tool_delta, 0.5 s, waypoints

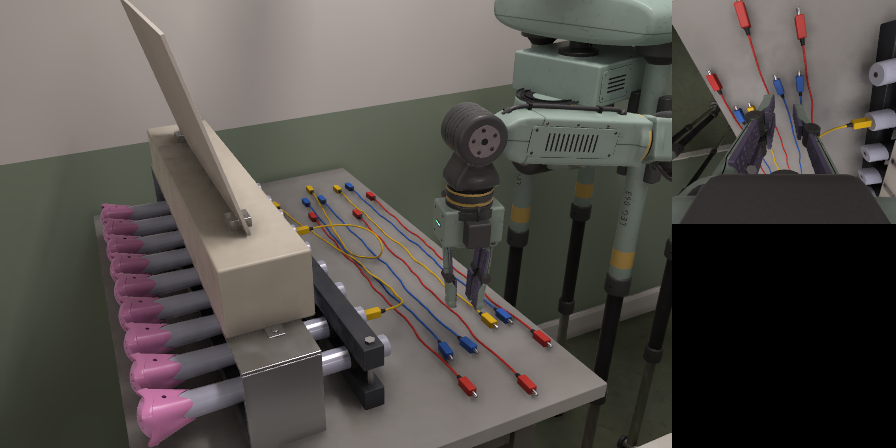R 167 506 768, 0 100 0, -99 0 -16, 23. Base. Camera 600, -2 45 89, 100 4 0

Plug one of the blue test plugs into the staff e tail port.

R503494535500500457500
